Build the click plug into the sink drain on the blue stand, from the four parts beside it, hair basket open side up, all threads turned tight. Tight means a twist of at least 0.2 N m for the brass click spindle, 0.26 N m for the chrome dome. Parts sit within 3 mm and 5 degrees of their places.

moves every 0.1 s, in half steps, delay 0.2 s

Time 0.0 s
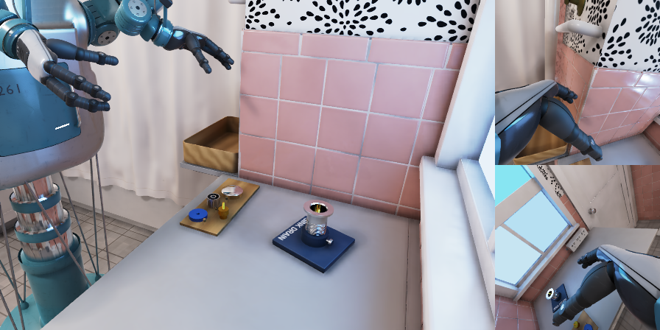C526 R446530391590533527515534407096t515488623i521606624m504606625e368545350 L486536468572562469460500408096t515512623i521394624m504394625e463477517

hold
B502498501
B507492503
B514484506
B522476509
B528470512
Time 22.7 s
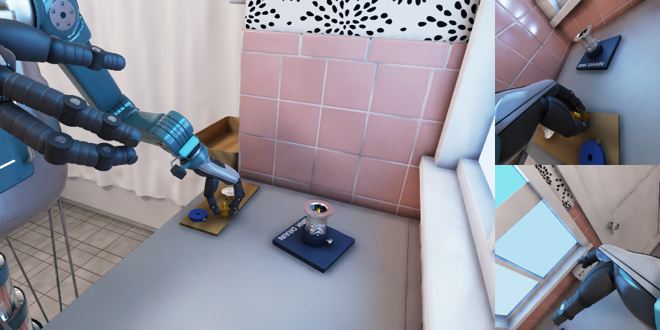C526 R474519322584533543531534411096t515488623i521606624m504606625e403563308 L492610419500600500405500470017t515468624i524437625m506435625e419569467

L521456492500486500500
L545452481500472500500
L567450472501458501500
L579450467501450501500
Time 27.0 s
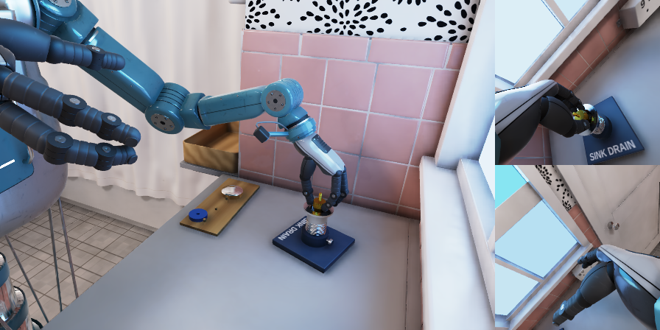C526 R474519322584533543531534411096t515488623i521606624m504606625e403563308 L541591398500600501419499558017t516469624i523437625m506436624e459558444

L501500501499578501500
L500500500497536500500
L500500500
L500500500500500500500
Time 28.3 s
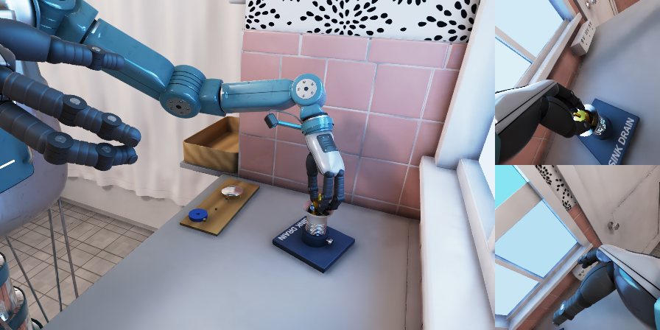C526 R474519322584533543531534411096t515488623i521606624m504606625e403563308 L542591399500600500454499589021t515472625i524436626m506435625e467549444

L501500499499384499500m500499500
L501500499499384499500m500501500
L500500500500386500500t500502500m500501500
L500500500501386501500
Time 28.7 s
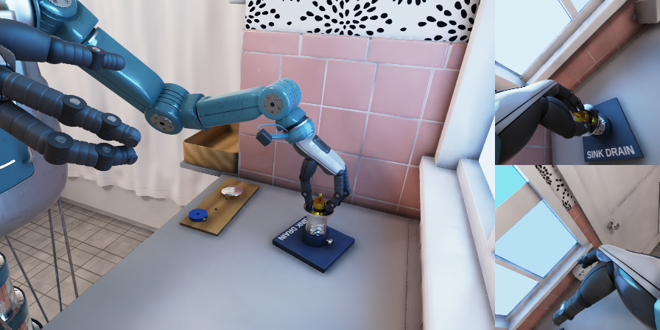C526 R474519322584533543531534411096t515488623i521606624m504606625e403563308 L542591398500600500404500528025t516473625i523433626m506433625e459559442

L501500499501384501500m500499500
L500500497501386501500
L497500497501392501500
L499500499501402501500
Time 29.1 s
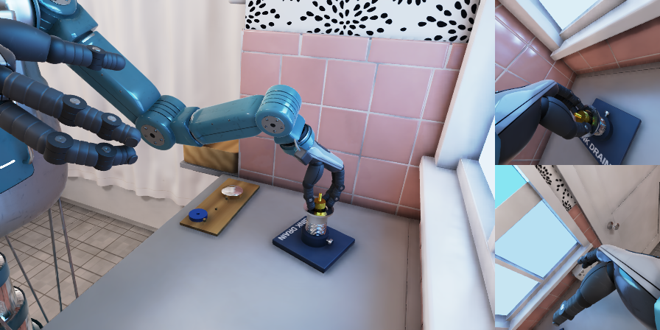C526 R474519322584533542531534411096t515488623i521606624m504606625e403563308 L542591399500600499415500448027t516475625i523433626m506434625e460560424

L499498499501436501500t499499500
L497498497
L497500500501496501500
hold
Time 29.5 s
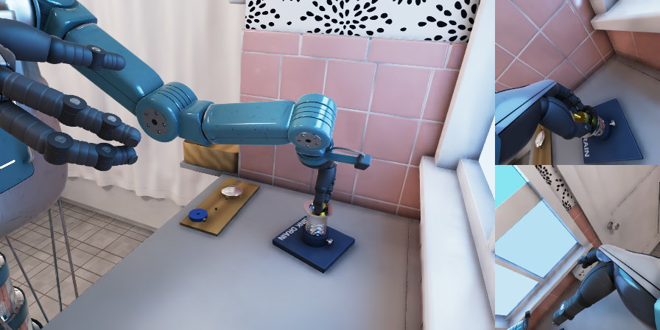C526 R474519322584533542531534411096t515488623i521606624m504606625e403563308 L542591398500600499464500407027t516475625i523433626m506433625e467548407

hold
Lt500494500i500506500m500504501
L500500500500502500500
Lt500495499m500504500
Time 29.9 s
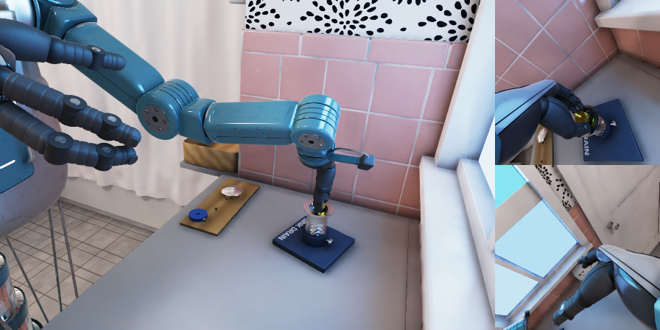C526 R474519322584533543531534411096t515488623i521606624m504606625e403563308 L542591398500600500466500406026t515474625i523433626m506433625e467547406

L500500500500502500500t500495498i500501499m500500499
Lt501490497i500503498m500502498
L500500500500508500500t501487496i499505498m500504498
L501500501500546500500t501485496i499506498m500505498
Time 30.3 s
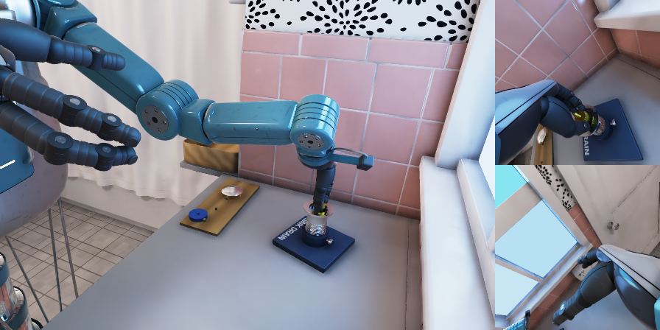C526 R474519322584533543531534411096t515488623i521606624m504606625e403563308 L542591398500600500465500406020t515471625i524437626m506436625e467547407

L500500503500584500500i499507498
L500500503500606500500e463564596
L500500503500614500500
L500500503500616500500
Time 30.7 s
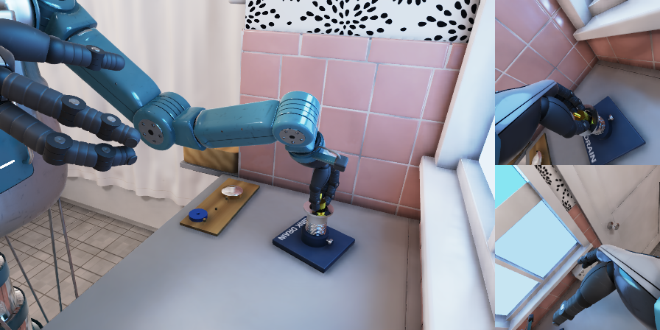C526 R474519322584533543531534412096t515488623i521606624m504606625e403563308 L542591398500600500431500428018t516469624i524437625m506437624e463555413

L501500501500616500500
L501500501500616500500
L501500501497614500500
L501500501497614500500
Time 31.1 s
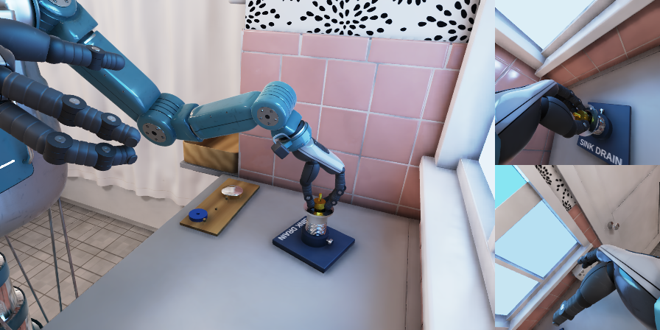C526 R474519322584533543531534412096t515488623i521606624m504606625e403563308 L542591398499600501400499503017t516469624i524438625m506437624e458561434

L501500501497614500500
L501500501497612500500
L503500500500608500500
L503498500499576499500
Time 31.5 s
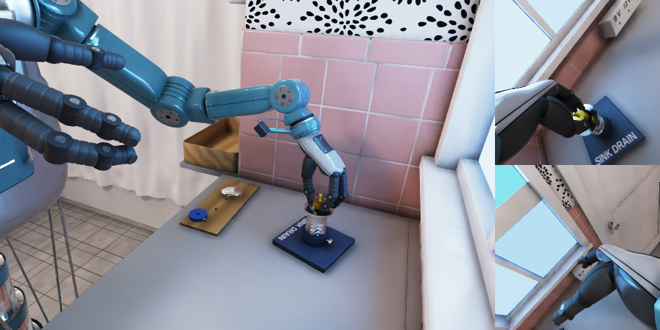C526 R474519322584533543531534411096t515488623i521606624m504606625e403563308 L542591399500600501434499575017t516469624i524437625m506437624e462554446

hold
hold
hold
L501498499
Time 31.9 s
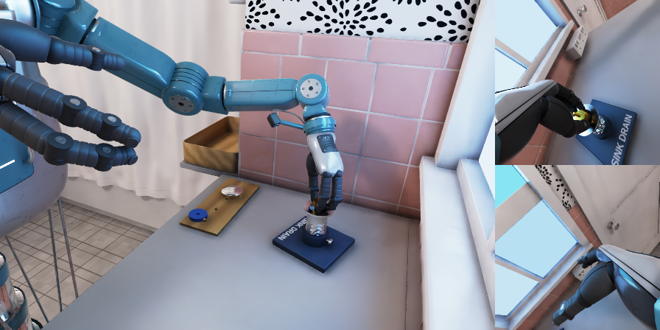C526 R474519322584533543531534411096t515488623i521606624m504606625e403563308 L542591399500600500471500596017t516469624i524437625m506437624e470545441

Lt499491498i499504499m500503499
L501498499500498500500t500498500i500501500m500501500
L501498499500480500500t500501500i500499500m500499500
L500500500500438500500t500501500i500498500m500498500
L500502500500402500500t500501500i500497500m500497500
L499500499500390500500t500502500i500497500m500497500
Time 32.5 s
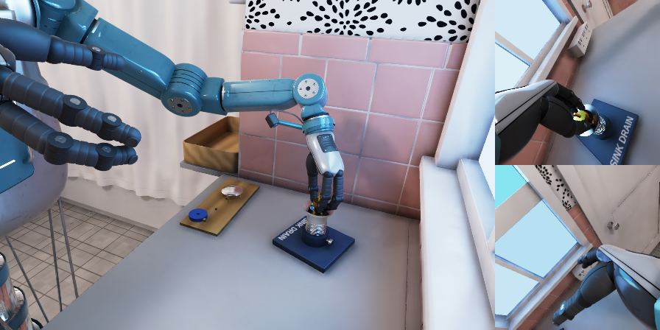C526 R474519322584533543531534411096t515488623i521606624m504606625e403563308 L542591399500600501460500592021t516472625i524436625m506436625e469546442

L501498499499386499500m500499500e464546483
L501500499499386499500t500502499
L500502500499384499500
L500500500500384500500
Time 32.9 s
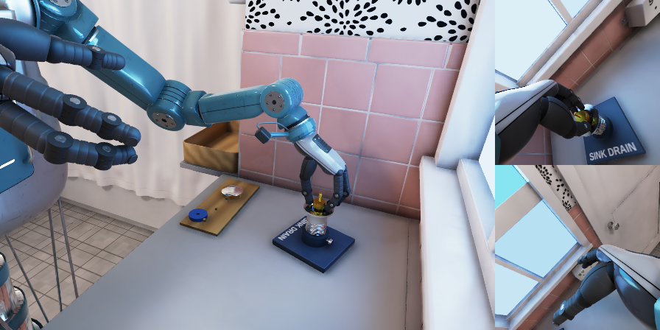C526 R474519322584533543531534411096t515488623i521606624m504606625e403563308 L542591398500600500407500536025t516473625i524433625m506433625e460556445

L500500500500384500500m500499500
L499502499501386501500t499500500
L499502499501388501500
L500502497501392501500
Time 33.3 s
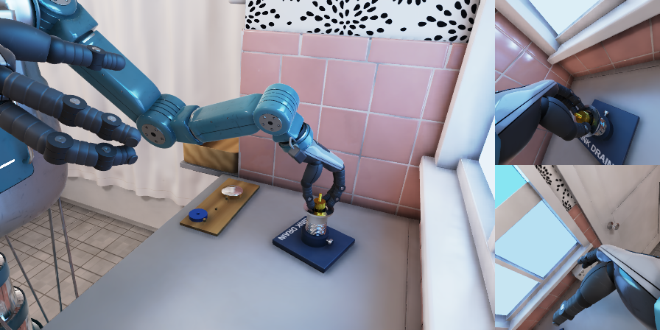C526 R474519322584533542531534411096t515488623i521606624m504606625e403563308 L542591399500600499411500455026t516474624i524433625m506433625e459561429

L499502499501404501500
L497502497501442501500
L499500499501478501500
hold
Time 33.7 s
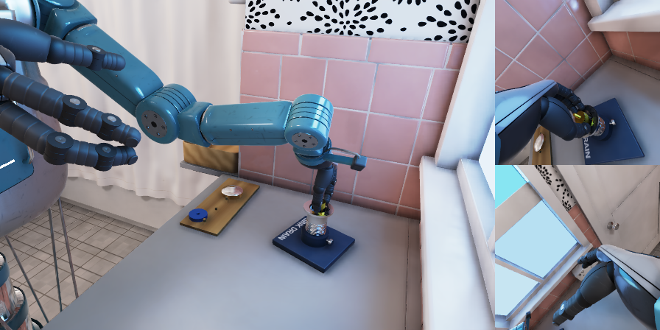C526 R474519322584533542531534411096t515488623i521606624m504606625e403563308 L542591398501600499462500407027t515474624i524433625m506433625e466550409

hold
Li499499500
Lt500496500i499505500m500504500
L500500500500502500500i500505500
Lt500496500
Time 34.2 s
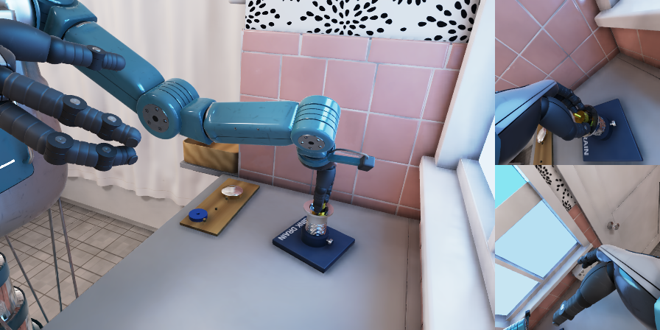C526 R474519322584533543531534411096t515488623i521606624m504606625e403563308 L542591398500600500466500406026t515474624i524433625m506433625e467547407

L500500500500502500500t500501500i500499500m500499500
Lt500495499i499502500m500501500
L500500500500502500500t501489497i499504498m500504498
L501500501500524500500t501486496i499507498m500506498
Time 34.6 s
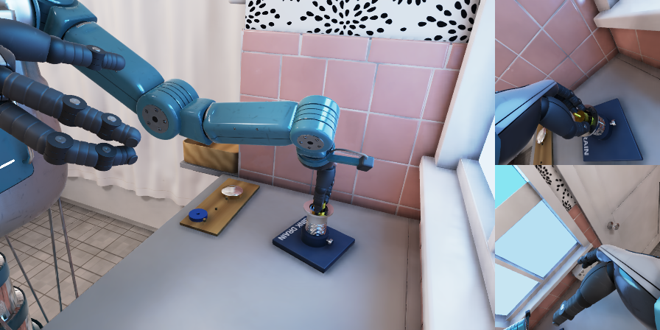C526 R474519322584533543531534411096t515488623i521606624m504606625e403563308 L542591398500600500465500406022t515472624i524436625m506435625e467547407

L501500501500564500500e474556558
L500500503500594500500t501487497
L500500503500608500500
L500500503500612500500
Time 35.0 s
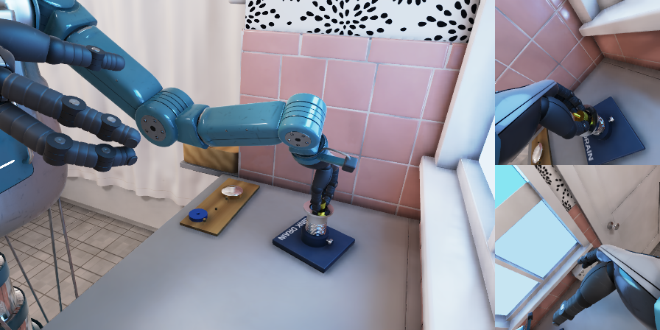C526 R474520322584533543531535412096t515488623i521606624m504606625e403563308 L542591398500600500439500421018t515470624i524438625m506437624e464553412

L501500501500614500500t500487496e482516606
L501500501500616500500
L501500501499616499500
L501500501497616500500
